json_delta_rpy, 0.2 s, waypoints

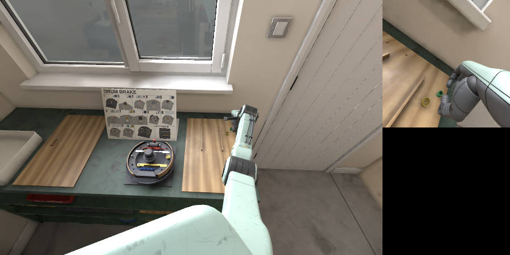R 541 639 39, 0 0 -100, 42 91 0, 12, tips 22 34 129, 23 79 130, 8 52 90, -14 48 80. Base. Head 70 48. Camera 57 74 804, 23 63 -74, 94 -34 0

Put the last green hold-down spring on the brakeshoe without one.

{"arm": {"position": {"x": -4.9, "y": 2.0, "z": -24.7}, "grip": 0.12, "thumb": {"thumb_x": -0.7, "thumb_y": -0.7, "thumb_z": 0.0}, "index": {"index_x": 0.0, "index_y": -0.2, "index_z": -0.1}, "middle": {"middle_x": 0.0, "middle_y": 0.0, "middle_z": 0.1}, "ring": {"ring_x": -0.1, "ring_y": 0.4, "ring_z": -0.5}}, "base": {"forward": 0.2, "left": 0.0, "turn_left": -0.1}, "head": {"pan": -0.3, "tilt": 0.0}}
